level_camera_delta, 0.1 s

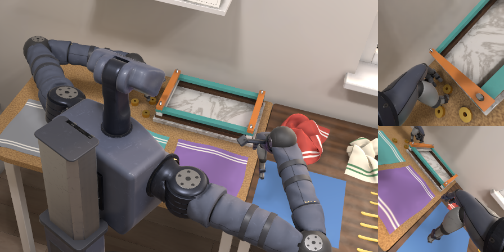R 309 1212 1144, 0 100 0, -4 0 100, 96, tips 15 -12 123, 21 106 124, 4 106 125, -13 107 122, -28 104 102. L -28 1324 1552, 0 100 0, -51 0 -86, 23, tips 15 -20 125, 15 -73 126, 6 -44 74, -10 -40 66, -22 -39 60. Base. Camera 2144, 5 69 72, 100 -8 0

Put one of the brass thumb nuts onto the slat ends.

R500500500 L500505500500500500500t500500500i500501500m500500500r500500500l500500500 B500500500
